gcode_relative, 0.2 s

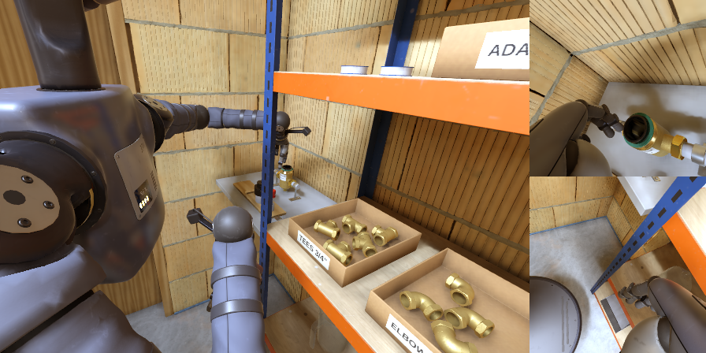R 259 1 902, -32 -21 -92, 55 75 -36, 96, tips 15 -12 123, 21 106 124, 4 106 125, -13 107 122, -28 104 102. L 496 566 1006, -6 0 -100, -33 -94 2, 63, tips 15 -8 125, 24 -85 125, 7 -86 126, -10 -41 65, -22 -40 59. Base. Camera 271 -409 1374, 14 91 -40, 99 -14 3

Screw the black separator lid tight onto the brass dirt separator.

T2 G91 G1 X-36.3 Y-27.9 Z-7.5 A0.1 B-1.5 C-0.9 S63.4
T2 M100 (ring) 0.0 0.0 1.0
